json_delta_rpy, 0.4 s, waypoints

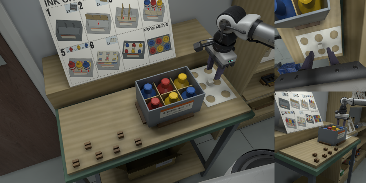R 696 -160 95, 0 0 -100, 99 14 0, 43. Camera 199 205 716, 60 -9 -79, -20 -98 -5

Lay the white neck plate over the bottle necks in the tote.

{"arm": {"position": {"x": 0.4, "y": -0.7, "z": -21.6}, "rotation": {"roll": -0.1, "pitch": -0.3, "yaw": -0.3}}}
